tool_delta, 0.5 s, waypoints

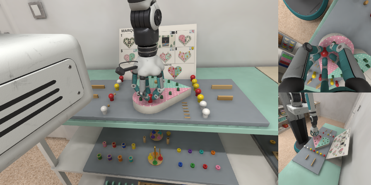R 16 287 454, 0 100 0, 45 0 89, 28, tips 0 -21 145, 21 -7 145, 13 19 145, -13 19 145, -19 -7 146. Base. Camera 1179, -4 52 85, 100 8 0

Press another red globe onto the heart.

R653504481500500500504t500497501i503499502m500501501r499501501l497499501 B500500500
